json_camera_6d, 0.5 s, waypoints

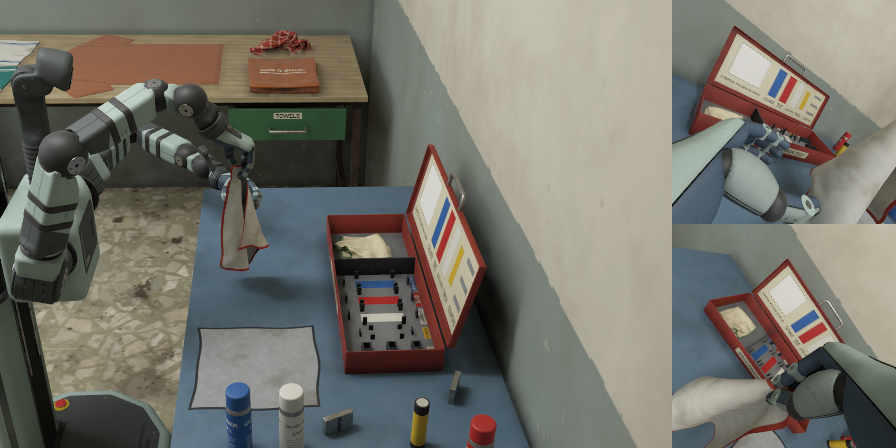R -210 -115 1730, -3 85 52, 98 -8 20, 0, tips 12 37 104, 19 42 105, 4 39 106, -10 38 102. L -240 -61 1980, 8 59 -80, -100 2 -8, 57, tips 13 -4 104, 18 -74 105, 4 -74 105, -11 -75 102. Base. Camera 1132, 3 -86 -52
{"right": {"position": [-0.210, -0.115, 1.730], "rotation": [-0.211, -0.515, 0.831, 0.977, -0.083, 0.197], "gripper": 0.000, "thumb": [0.012, 0.037, 0.104], "index": [0.019, 0.042, 0.105], "middle": [0.004, 0.039, 0.106], "ring": [-0.010, 0.038, 0.102]}, "left": {"position": [-0.240, -0.061, 1.980], "rotation": [0.030, -0.804, -0.594, -0.996, 0.023, -0.081], "gripper": 0.057, "thumb": [0.013, -0.004, 0.104], "index": [0.018, -0.074, 0.105], "middle": [0.004, -0.074, 0.105], "ring": [-0.011, -0.075, 0.102]}, "base": [0.000, 0.000, 0.000]}

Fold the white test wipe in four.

{"right": {"position": [-0.210, -0.112, 1.724], "rotation": [-0.220, -0.409, 0.886, 0.975, -0.088, 0.202], "gripper": 0.000, "thumb": [0.016, 0.059, 0.092], "index": [0.016, 0.025, 0.097], "middle": [0.004, 0.032, 0.101], "ring": [-0.011, 0.039, 0.102]}, "left": {"position": [-0.240, -0.061, 1.980], "rotation": [0.030, -0.804, -0.594, -0.996, 0.023, -0.081], "gripper": 0.057, "thumb": [0.013, -0.004, 0.104], "index": [0.018, -0.074, 0.105], "middle": [0.004, -0.074, 0.105], "ring": [-0.011, -0.075, 0.102]}, "base": [0.000, 0.000, 0.000]}
